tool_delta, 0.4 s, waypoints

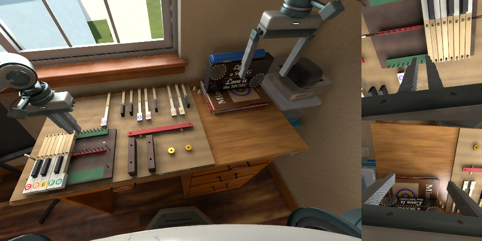R 269 294 422, 0 100 0, -100 0 -8, 128. L -412 483 326, 0 100 0, -98 0 -18, 19. Base. Camera 576, 0 79 61, 100 0 0

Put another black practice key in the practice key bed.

R500499501500500500500 L352392507500500500500 B500500500
